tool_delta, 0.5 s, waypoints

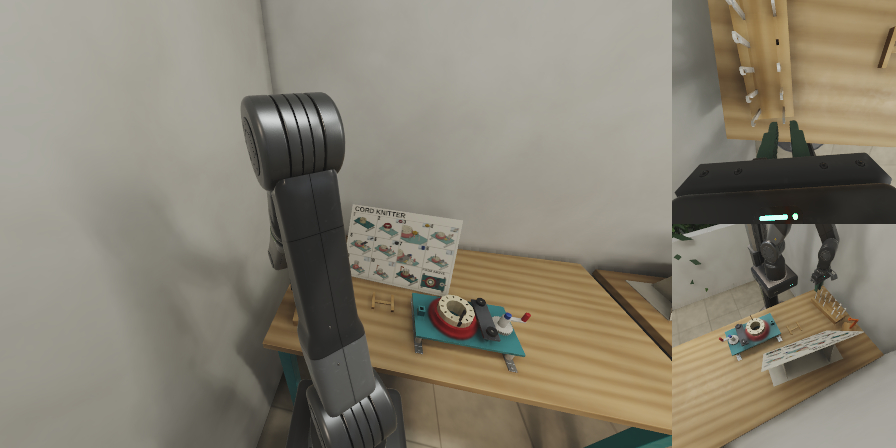R -75 620 462, 0 100 0, 100 0 -5, 16. Base. Camera 1562, 0 57 82, 100 0 0

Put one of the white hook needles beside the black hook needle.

R500500541500500499500 B500500500
